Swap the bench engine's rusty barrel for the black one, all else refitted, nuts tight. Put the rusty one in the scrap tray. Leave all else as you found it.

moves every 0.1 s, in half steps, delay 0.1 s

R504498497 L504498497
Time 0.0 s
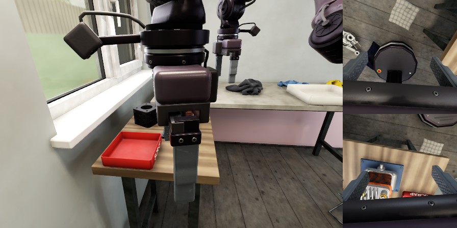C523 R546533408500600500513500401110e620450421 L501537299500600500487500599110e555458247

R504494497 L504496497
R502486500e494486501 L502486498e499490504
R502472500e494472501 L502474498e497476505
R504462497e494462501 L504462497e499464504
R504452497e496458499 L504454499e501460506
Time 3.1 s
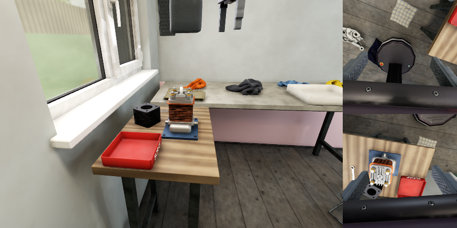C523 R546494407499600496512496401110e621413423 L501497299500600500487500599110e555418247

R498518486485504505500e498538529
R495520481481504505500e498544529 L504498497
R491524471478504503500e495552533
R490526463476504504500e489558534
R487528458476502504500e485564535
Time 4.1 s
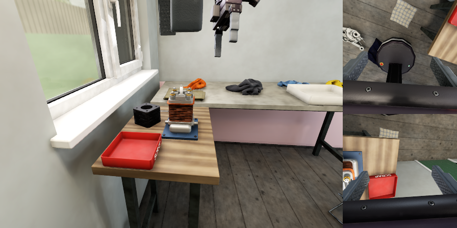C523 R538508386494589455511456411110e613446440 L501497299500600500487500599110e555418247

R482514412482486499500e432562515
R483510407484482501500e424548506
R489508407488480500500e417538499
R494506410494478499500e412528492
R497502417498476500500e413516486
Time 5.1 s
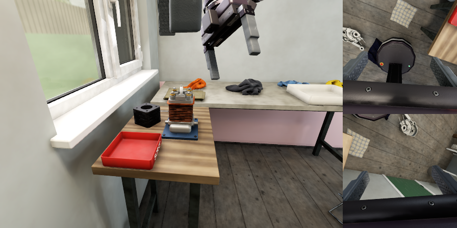C523 R532514344515586450542449425110e570453433 L501497299500600500487500599110e555418247

R497506482523486506500e443446461
R495506495526488508500e453442461
R491506506526490510500e466438463
R488504512524494510500e476438461
R485500519524496510500e480444463
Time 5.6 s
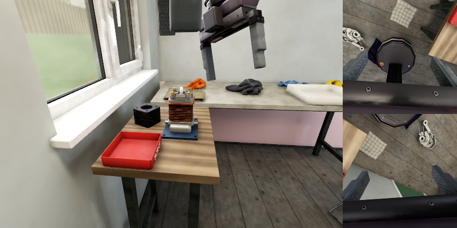C523 R530516342513595473554470421110e559437423 L501497299500600500487500599110e555418247

R483498523524498510500e486448464
R484496525522498511500e491454467
R484494525520500511500e495458470
R485494523516500510500e500460476
R489494520513500506500e500468478
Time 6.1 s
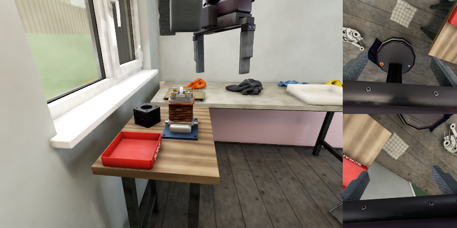C523 R525516349504600493557492418110e558425415 L501497299500600500487500599110e555418247

R492492515511502504500e497478480
R495494509507502505500e498486488
R499496504
hold
hold
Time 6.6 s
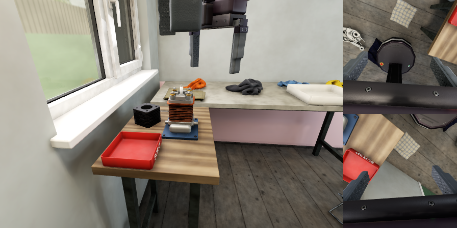C523 R522515352500600500557500418110e559421414 L501497299500600500487500599110e555418247

hold
hold
hold
R505498495
hold
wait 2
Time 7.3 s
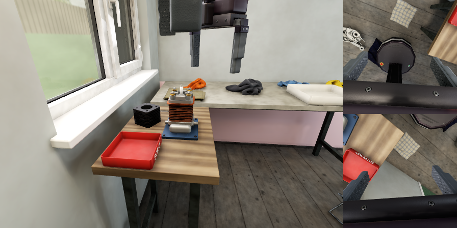C523 R523515352500600500557500418110e559421413 L501497299500600500487500599110e555418247

B501496497
B504488491
R502498502 B509477483
R499500508500500500500 B512466476
B515457470
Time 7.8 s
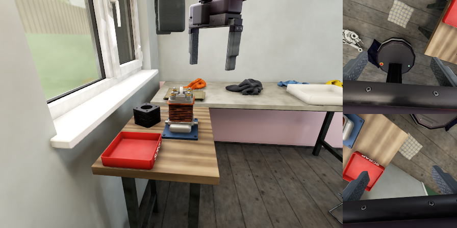C523 R521514364500600501553501415110e559421425 L496497312500600501492499600110e548418260

B516451466
B517448463
B517448462
B517450463
B515454467
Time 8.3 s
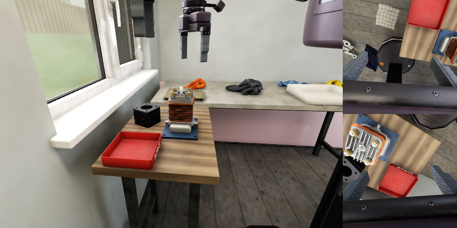C523 R517515408500600500540500408110e564421461 L485497360500600500506500600110e529418298

B513460471
B511468477
B508478484
B504489492
hold
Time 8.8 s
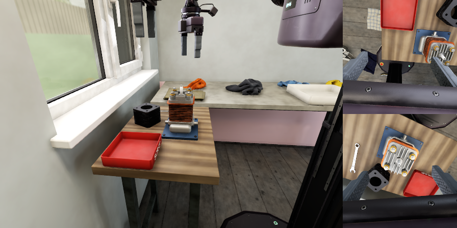C523 R518515432500600499533500406110e568421480 L482497386500600499514501599110e521418320

hold
hold
hold
hold
hold
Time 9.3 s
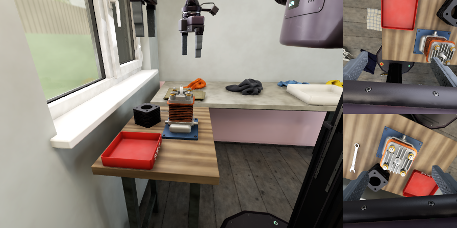C523 R518515430500600500533500406110e568421480 L482497385500600500514500599110e522418321

hold
hold
hold
R503502495 L505498491
R500528498 L508500472e505488483
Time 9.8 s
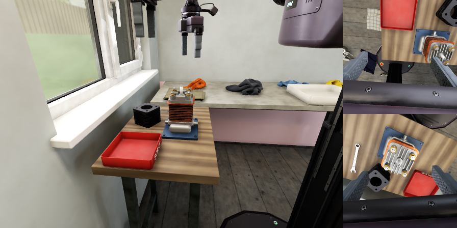C523 R518515430500600500533500406110e568421480 L483497384500600500514500599110e522418320

R498556498500502500500e470530501 L510500450e509482456
R499566496e464544504 L515498427e506486434
R499558494500502500500e468546505 L516500412e506494422
R499532494e480530503 L518498408e512494421
R503510495 L520498408e525484427
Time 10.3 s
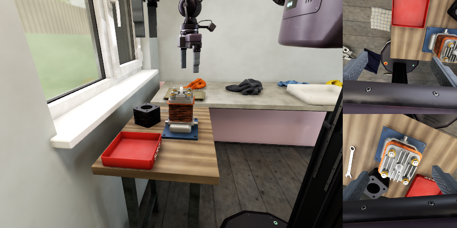C523 R517529430501600500532500405110e561430481 L486497365500600500514500599110e524414301

L520498412e529484430
L521498414e527496431
L518498412e527504431
L516500410e530508432
L516500410e532510434
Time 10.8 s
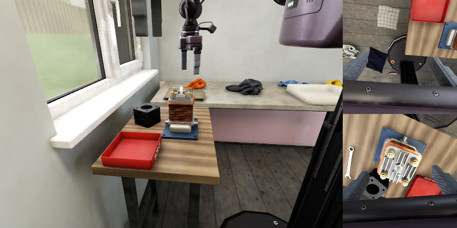C523 R517529430500600500532500405110e561431481 L490497341500600500514500599110e534413280

L516500412e535512438
L517500426
L515498445
L509498470
L503500491
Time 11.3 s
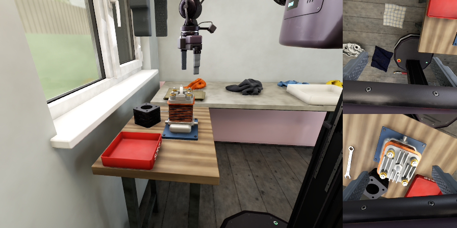C523 R517529429500600500532500405110e561431481 L494497323500600500514500599110e541416267

hold
hold
hold
hold
R502498502 L506496497
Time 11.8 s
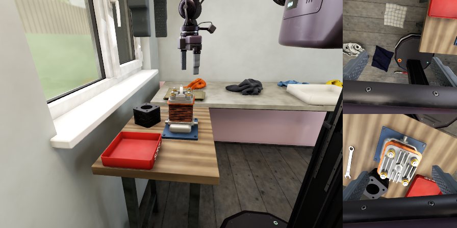C523 R517529429500600500532500405110e561431481 L493497324500600500514500599110e541416267

R502498502 L506496497
hold
hold
R503504491500488500460
R501508482500474500460
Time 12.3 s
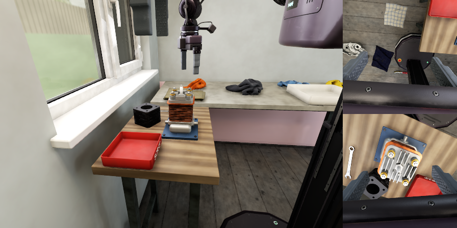C523 R517530429500600500535500406110e561431481 L494497323500600500514500599110e542416267

R500510478500468500460
R501512480500470500500
R501514480500472502460e476518492
R501514482500472502460e476520490
R501514484500474500460
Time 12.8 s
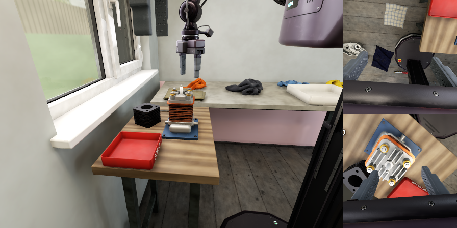C523 R516533423500600500560500420070e555433478 L494497323500600500514500599110e542416267

R499516484500476500460
R499518484500478500460
R502518488500482500463
R503520491500486500500
R503524493500490500500
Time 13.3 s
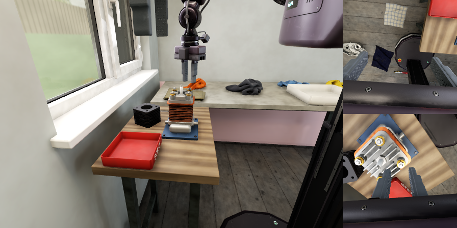C523 R516539420500600500575500433030e551434475 L494497323500600500514500599110e542416267

R502536498
R502544500
R502540500
R502528502
R502514502
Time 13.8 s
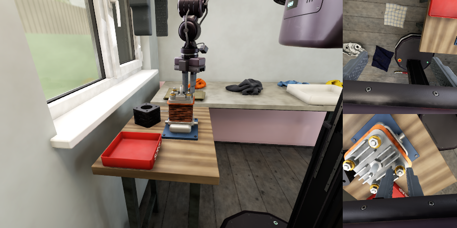C523 R516549419500600501576500435022e547440474 L494497323500600500514500599110e542416267

hold
hold
R502498500500500502478
hold
hold
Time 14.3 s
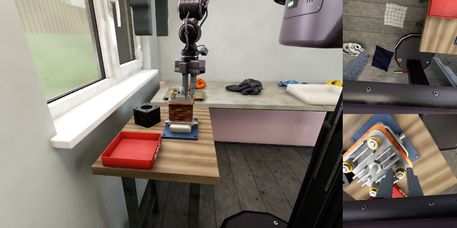C523 R516549419500600501576501435022e547440474 L494497323500600500514500599110e542416266

hold
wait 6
R500498502
hold
hold
R500498502500456500500e501516506
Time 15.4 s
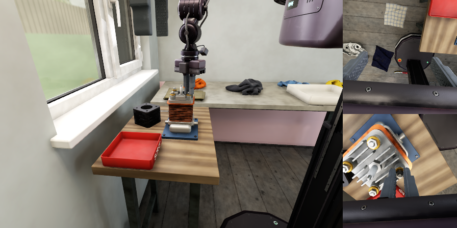C523 R516549419500600500576500435012e547440474 L494497323500600500514500599110e542416267

R500498502500412500500
R500498502500396500500
R500498502500394500500e498502498
R500498502500392500500
R500498502500394500500
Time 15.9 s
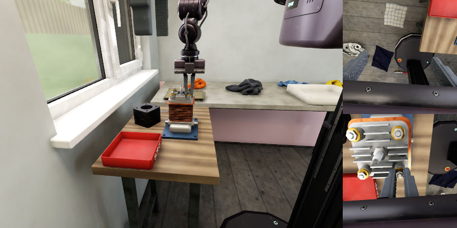C523 R516549419500600500597500522012e547442474 L494497323500600500514500599110e542416267

R500498502502394500500e495502497
R500498502502394500500
R501498504500394500500
R501498504500394500500e500506502
R501498504500394502500
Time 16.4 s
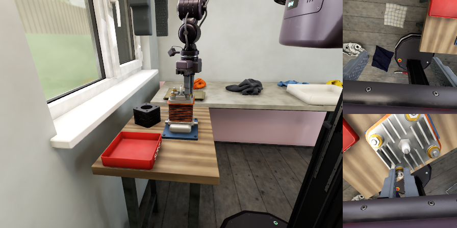C523 R516549419500600500542500591012e547442474 L494497323500600500514500599110e542416267

R501498504500396500500
R501498504500396500500e498502498
R501498504500394502500
R501498504500394502500
R501498504502394500500e498500500
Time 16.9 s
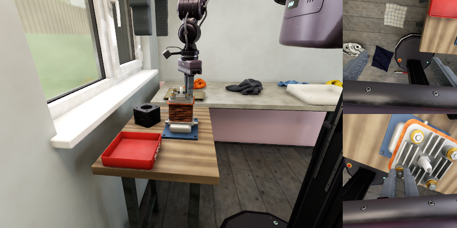C523 R516549419500600500446500584012e547441474 L494497323500600500514500599110e542416267

R501498504502394500500
R501498504500396500500e498504498
R501498504500396500500e501506504
R501498504500394502500
R501498504500394502500
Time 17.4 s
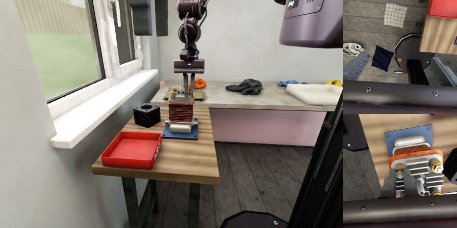C523 R516549419500600500401500489012e547441474 L494497323500600500514500599110e541416267

R501498504502394500500
R501498504502394500500e494476485
R501498504500402500510
R499498504500440500508 L502498502
R499498504502480502500
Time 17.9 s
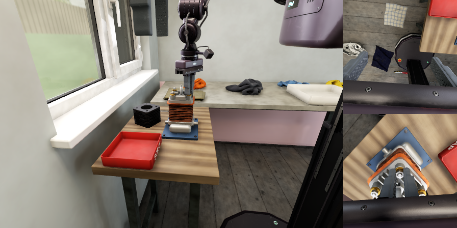C523 R516549419500600500441500419012e547437472 L494497323500600500514500599110e541416267

hold
R504500501500508500500
R504498499500548500500
R504498499500592500500
R504500499500612500500e499520508
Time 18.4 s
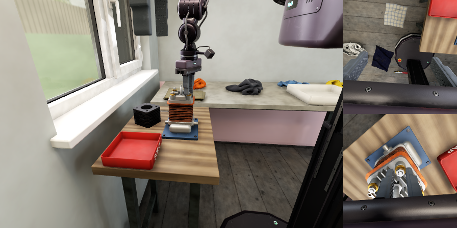C523 R516549420500600501425500433020e547439473 L494497323500600500514500599110e542416267

R502500500498614502500
R502498500500614502500
R502498502500614500500
R502500502500614500500e501516506
R504500499500614500500
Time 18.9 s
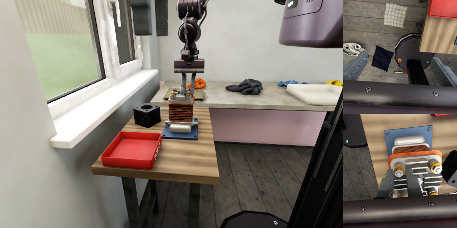C523 R516549420500600501411500545020e548444476 L494497323500600500514500599110e542416267

R502498498500614502500
R502498500500614502500
R502498502500616502500e501514504
R502500502500616500500
R502500500498614500500
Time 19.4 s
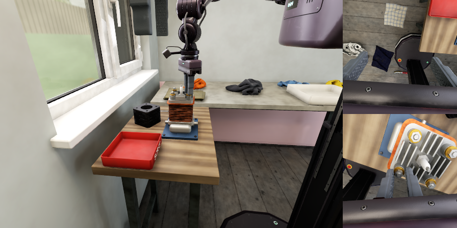C523 R516549420500600501488499599020e549449478 L494497323500600500514500599110e542416267

R502500500500614500500e501516504
R502498500500614500500
R502498500500614502500
R504498499500614502500e500510502
R502500500500614500500
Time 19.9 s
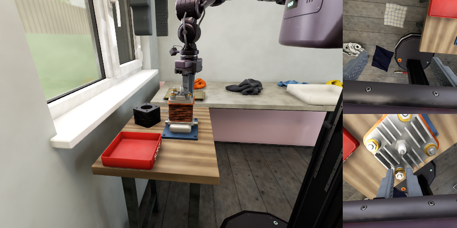C523 R516549420500600500582500557020e550453479 L494497323500600500514500599110e542416267

R502500500500614500500e495496495
R502500500500614500500
R502498500500614500500e498506498
R502498500500616500500e498496500
R502498500500616500500e495492495
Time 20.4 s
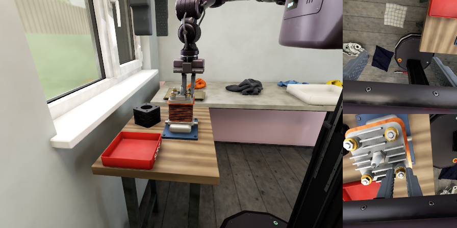C523 R516549420500600500588500453020e549453479 L494497323500600500514500599110e542416267

R504498499500606500480
R502498500500566502500
R502500502
R502500502500504500500
hold
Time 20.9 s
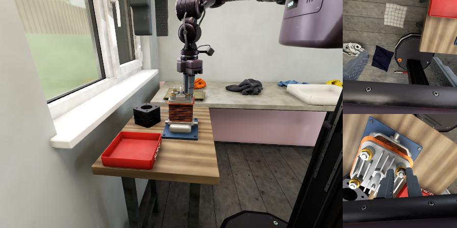C523 R516549420500600501544501410019e549454479 L494497323500600500514500599110e542416267

R501498504
R501498504500490500500
R501498504500450500500e495488493
R501498504500408500500
R501498504502390502500
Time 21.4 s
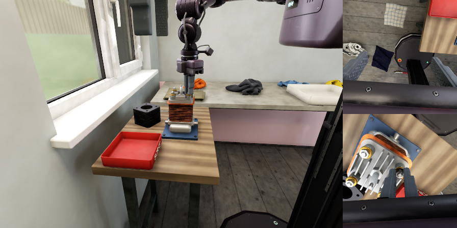C523 R516549419500600500565500424012e549453479 L494497323500600500514500599110e542416267

R501498504502384502500e495482495
R501498504500384500500
R501498504500384500500e494480491
R501498504500384502500
R501498504502384502500
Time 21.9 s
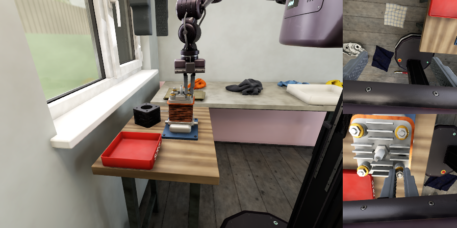C523 R516549419500600500598500522012e549448478 L494497323500600500514500599110e541416267

R501498504502384502500e494480491
R501498504500384500500
R501498504500384500500
R501498504500384500500e494478487
R501498504502384502500
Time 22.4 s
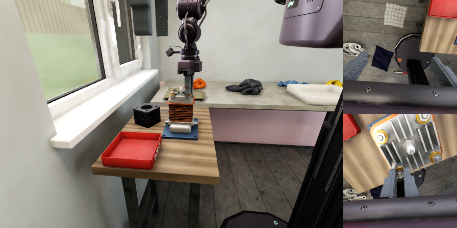C523 R516549419500600500526500597012e548443475 L494497323500600500514500599110e542416267

R501498504500384502500
R501498504500384500500e500498500
R501498504502384500500
R501498504502384500500e495498495
R501498504500384500500e498504498
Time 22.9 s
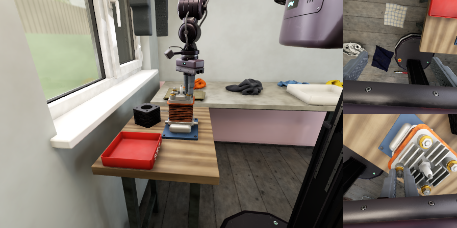C523 R516549419500600500426500567012e547441474 L494497323500600500514500599110e542416267

R501498504500384500500
R501498504500384500500e500502502
R501498504500384500500
R501498504500384502500
R501498504500384502500
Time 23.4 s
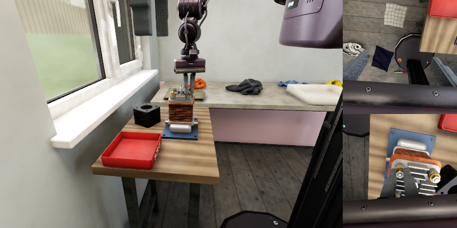C523 R516549419500600500406500466012e547440474 L494497323500600500514500599110e542416267

R501498504502392500500
R501498504502432500500
hold
hold
R501498504500498502500
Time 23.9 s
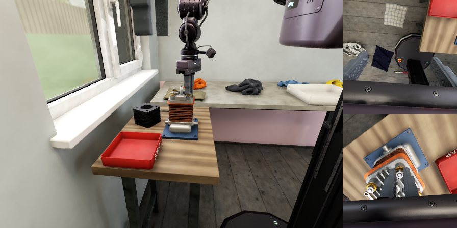C523 R516549419500600500444500417012e547438473 L494497323500600500514500599110e542416267

hold
hold
R501498504502500500510
R501498504502500500508
hold
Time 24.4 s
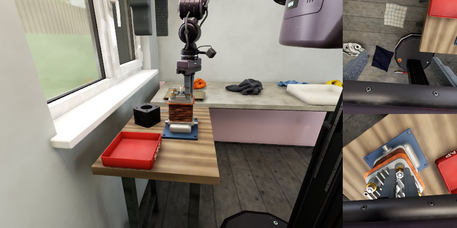C523 R516549419500600500444500417012e547438472 L494497323500600500514500599110e542416267

hold
hold
hold
R502498500500508500500
R502498500500548502500
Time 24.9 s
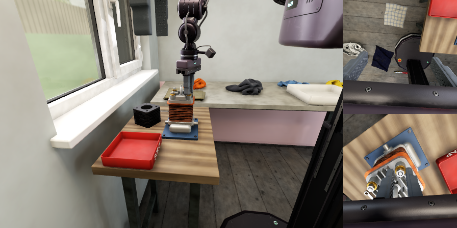C523 R516549420500600501444501417020e547438473 L494497323500600500514500599110e542416267

R502500500500592502500
R504500499498610500500e501518508
R502498502498612500500
R502498502500614500500
R502500500500614500500
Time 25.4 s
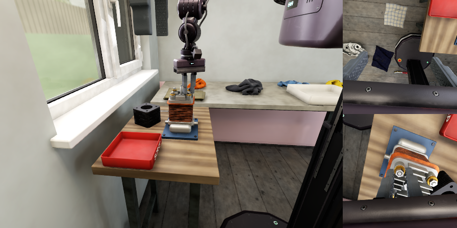C523 R516549420500600500400500492020e548443476 L494497323500600500514500599110e542416267

R502500500500614502500
R502498500500614502500e501516506
R502498500500614500500
R502500500500614500500
R502500500500614500500e498516500
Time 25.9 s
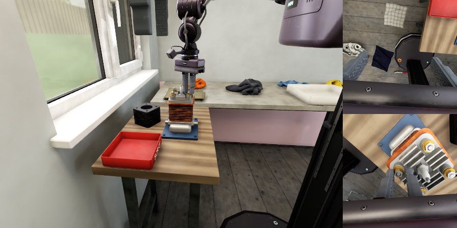C523 R516549420500600500447500585020e549449478 L494497323500600500514500599110e542416267

R502498500500616500500
R502498502500616502500
R502498500500614502500e500514502
R504500499500614500500
R502500500500614500500
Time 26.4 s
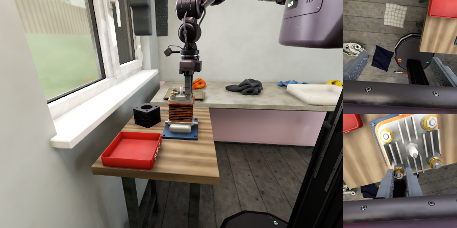C523 R516549420500600500551500586020e549453479 L494497323500600500514500599110e542416267

R502500500500614500500e498504500
R502498500500614500500e495490495
R502498500500614502500
R504498499500614502500e500512500
R504498499500614500500e498496498
